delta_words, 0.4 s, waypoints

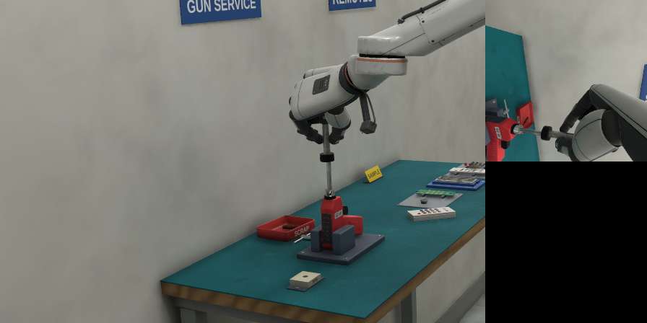R 150 269 1545, 19 64 74, -95 -7 31, 0, tips 21 51 176, 23 81 178, 9 63 89, -15 60 80, -31 59 73. Base. Camera 1305, -1 20 98, 100 7 0

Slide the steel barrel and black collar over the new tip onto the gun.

R right 4 down 2 near 1 tipaway 0t501511497i501490497m500500500r500500500l501500501
